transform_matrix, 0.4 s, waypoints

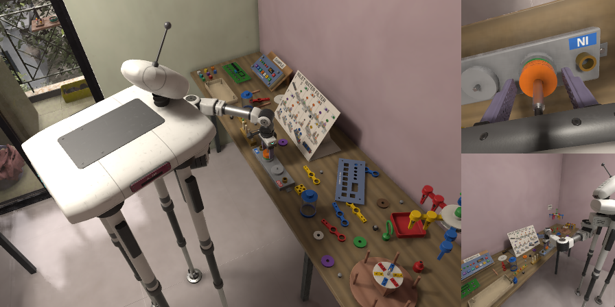R 648 5 73, 1 1 -100, 30 95 1, 64. Base. Camera -228 -920 1334, 41 58 -70, 76 -65 -10
matrix: -0.953 0.304 0.013 0.648 0.304 0.953 0.008 0.005 -0.010 0.011 -1.000 0.073; gripper: 0.064
base: 0.000 0.000 0.000

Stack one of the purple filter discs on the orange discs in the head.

matrix: -0.954 0.300 0.013 0.652 0.300 0.954 0.008 0.005 -0.010 0.012 -1.000 0.132
